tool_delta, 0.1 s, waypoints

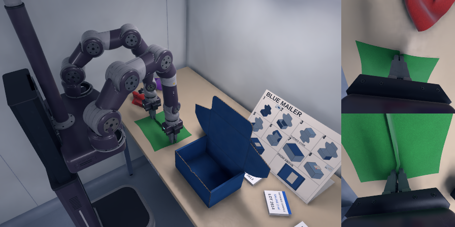R -13 938 875, 0 100 0, 85 0 53, 9. L -127 938 1058, -1 100 0, 85 0 53, 2. Base. Camera 951, -2 66 75, 100 3 0

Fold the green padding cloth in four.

R501500481501500500498 L502500481500500499501 B500501500
